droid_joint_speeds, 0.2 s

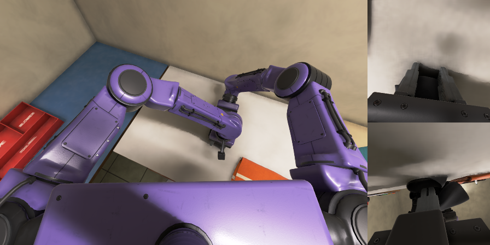R joints 92 13 21 61 33 -113 59, 401 -182 815, -83 29 -48, -33 -94 0, 2. L joints 95 -20 57 82 -61 -66 91, 322 -160 797, 0 0 -100, 42 91 0, 39. Torso joints 766. Base. Camera 112 -1 1461, 44 -1 -90, -2 -100 0

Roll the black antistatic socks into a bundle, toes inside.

[0.00, 0.05, 0.00, 0.19, 0.06, -0.04, 0.03, 1.00, 0.00, 0.00, 0.00, 0.00, 0.00, 0.00, 0.00, 0.59, 0.000, 0.000, 0.000, 0.00]
